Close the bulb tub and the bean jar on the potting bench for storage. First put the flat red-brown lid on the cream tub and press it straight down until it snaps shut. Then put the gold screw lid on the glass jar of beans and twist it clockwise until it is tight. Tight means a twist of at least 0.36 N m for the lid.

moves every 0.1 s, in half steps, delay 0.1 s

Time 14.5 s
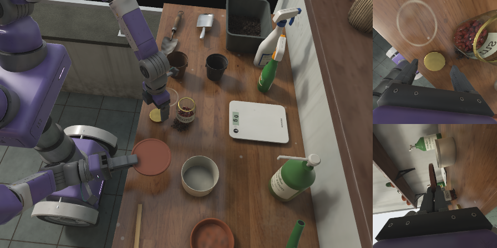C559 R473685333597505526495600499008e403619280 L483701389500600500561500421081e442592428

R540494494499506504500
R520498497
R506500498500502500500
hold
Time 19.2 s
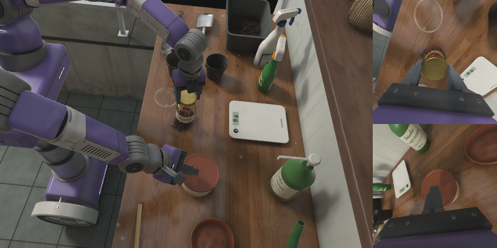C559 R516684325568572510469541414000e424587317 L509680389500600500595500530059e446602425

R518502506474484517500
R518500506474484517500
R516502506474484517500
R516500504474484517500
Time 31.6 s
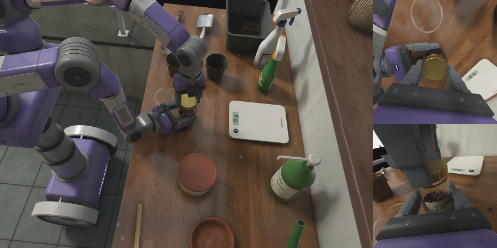C559 R513700391584521550551500414071e441616365 L510686389500600499595500530059e447605425

hold
hold
hold
hold
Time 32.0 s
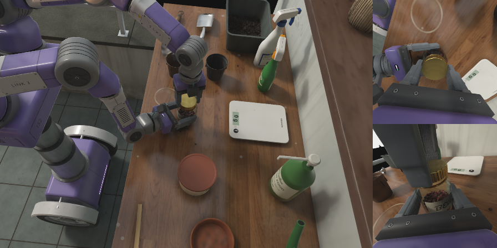C559 R513700391584521550551500414071e441616365 L510686389500600499595500530059e447605425

L500508500502546499500
L500508500502592499500
L500508500502610499500
L500508500502610499500
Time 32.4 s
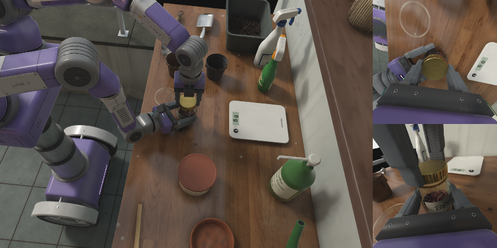C559 R513700391584521550551500414071e441616365 L510686389500600499599500488059e447606426

L500508500502612499500
L500508500502612499500
L500508500502612499500
L500508500502612499500
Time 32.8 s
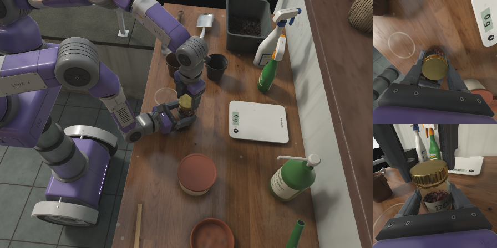C559 R513700391584521550551500414071e441616365 L510686389500600500560500420059e448609428

L500508500502612499500
L500508500502612499500
L500508500500612500500
L501508502500612500500
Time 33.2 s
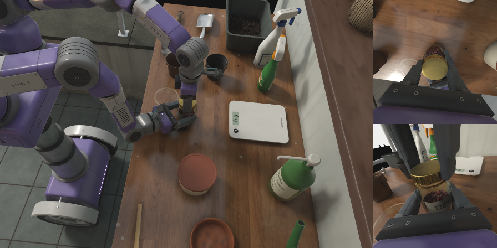C559 R513700391584521550551500414071e441616365 L510686389500600500483500401059e449611429

L498508501500614500500
L498506501500614500500
L500506500500612500500
L500506500500612500500e501504504
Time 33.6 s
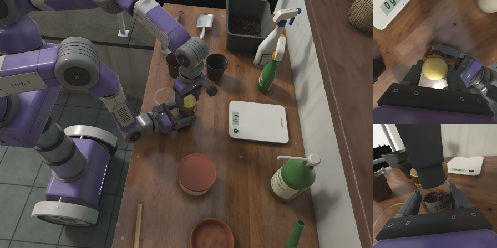C559 R513700391584521550551499414071e441616365 L510686389500600500416500446059e449613431

L500506500500612500500
L500506500500612500500
L500506500500612500500
L501506502500612500500
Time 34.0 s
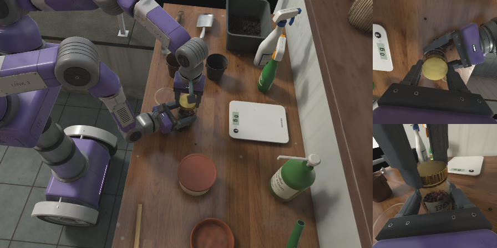C559 R513700391584521550551500414071e441616365 L510686389500600501403500524059e450614431

L500504500500612500500
L500504500500612500500
L500504500500612500500
R500500500502498499490 L498504501501606502500
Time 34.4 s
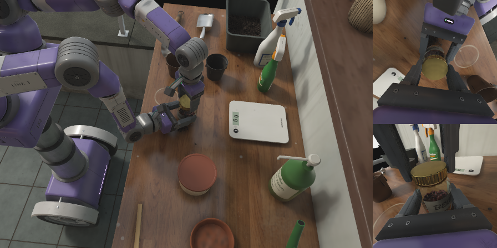C559 R513700391584521550551500414069e441616365 L510686389501600500450500587059e450616433

R501500502500498500490 L498504501501570502500
R501500502500498500490
L498504501500516500500
hold
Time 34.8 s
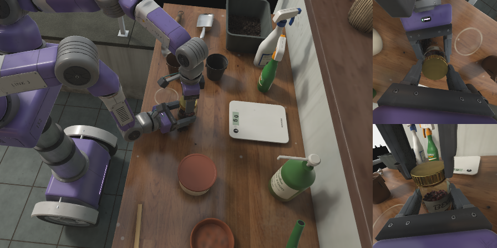C559 R513700390586521547548500412069e441616365 L510686389501600500484500599059e450617433

L498504501
hold
hold
hold
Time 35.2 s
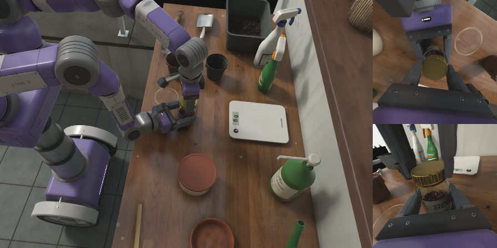C559 R513700390586521546547500412069e441616365 L510686389501600500484500599059e450617433

R501500504502490499525 L498504501501510502526
hold
hold
hold
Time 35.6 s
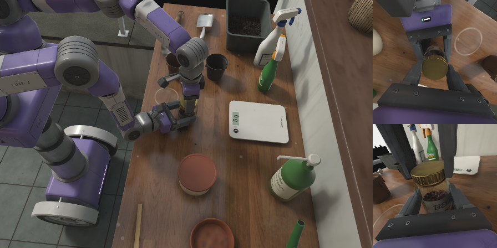C559 R513700390586521547548500412069e441616365 L510686389500600500484500599059e450617433

hold
hold
hold
R498500501
